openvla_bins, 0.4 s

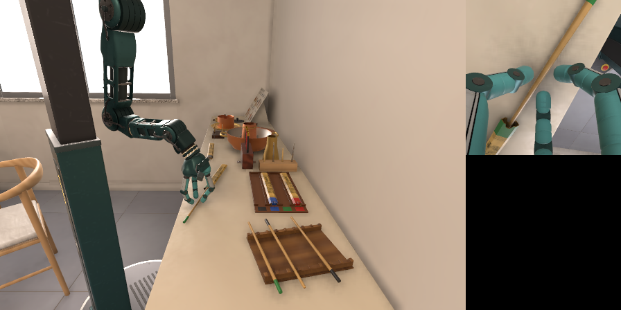R -125 148 851, -2 94 33, -97 -10 21, 27, tips 0 -21 152, 19 11 153, -19 11 152. Base. Camera 460, 1 -94 -35

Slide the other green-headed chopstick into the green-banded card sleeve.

127 121 110 129 108 120 89 128 117 128 137 133 128 119 134 128 128 128 128
